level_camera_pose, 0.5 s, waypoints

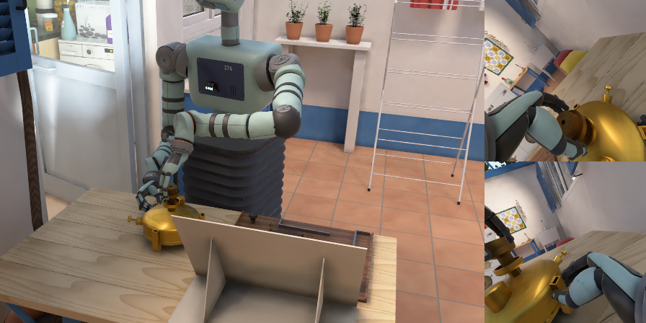R -251 751 1368, 57 36 -74, -79 0 -61, 14, tips 13 26 104, 17 52 105, 3 52 105. L -190 653 1291, -1 100 0, 32 1 95, 58, tips 13 -3 104, 20 -74 105, 6 -75 105. Base. Camera 805, 1 39 92, 100 -3 0
R437688592557536426421500439014t500500500i500500500m500500500 L452663573499600500532501595058t500500500i500500500m500500500 B500500500

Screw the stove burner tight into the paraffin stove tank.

R437688592557536426421500439000t502521492i499486495m500493497 L452663573500600500532501595044t500494500i500508500m500509500
